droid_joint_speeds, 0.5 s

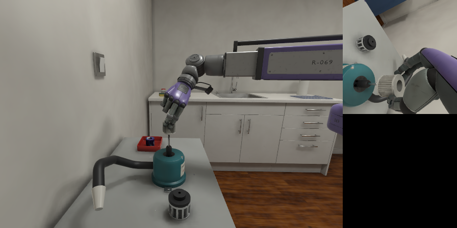R joints 7 89 74 44 -76 -117, 669 50 206, 46 4 -89, -9 100 0, 38, tips 14 19 122, 24 72 123, 7 71 122, -8 29 64, -17 31 57. Torso joints 699. Base. Camera 549 565 361, 21 -95 -23, -98 -22 1

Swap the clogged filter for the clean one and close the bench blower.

[-0.01, -0.13, 0.004, 0.01, 0.09, -0.07, 0.75, 0.003, 0.000, 0.002, 0.000, 0.000, 0.000, 0.000, 0.000, 0.000, 0.000, 0.000, 0.000, 0.000, 0.000, 0.000, 0.000, 0.000, 0.000, 0.000]
